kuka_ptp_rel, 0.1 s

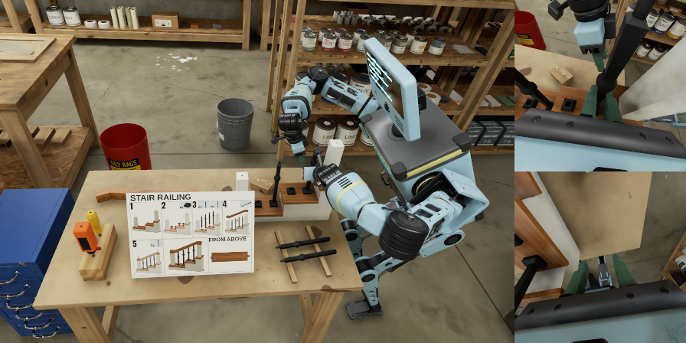R joints 143 35 -108 104 -57 89 64, 437 -157 169, -37 0 -93, -1 -100 0, 44. L joints 147 39 -110 121 128 -25 149, 437 -17 234, -1 -82 -58, -100 1 0, 13. Torso joints 288. Base. Camera 800 910 1058, -12 -74 -66, -99 11 7

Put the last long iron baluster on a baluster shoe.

L: PTP_REL {A1 -0.30, A2 -0.08, A3 -0.24, A4 0.01, A5 -0.29, A6 0.31, A7 -0.09}
L: GRIP(0.4)
